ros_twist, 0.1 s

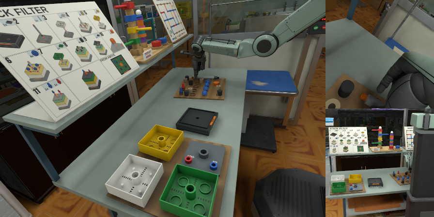R 775 -186 50, 8 2 -100, 22 -98 0, 16, tips 19 32 149, 20 81 150, 8 52 89, -13 49 79. Base. Camera 316 914 494, 50 -70 -50, -85 -52 -12

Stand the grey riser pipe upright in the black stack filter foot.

twist: {linear: {x: -0.001, y: 0.001, z: -0.053}, angular: {x: 0.00, y: 0.00, z: 0.00}}
gripper: {position: 0.012}
thumb: {thumb_x: 0.000, thumb_y: 0.000, thumb_z: 0.000}
index: {index_x: 0.000, index_y: 0.000, index_z: 0.000}
middle: {middle_x: 0.000, middle_y: 0.000, middle_z: 0.000}
ring: {ring_x: 0.000, ring_y: 0.000, ring_z: 0.000}
cmd_vel: {linear: {x: 0.000, y: 0.000}, angular: {z: 0.00}}
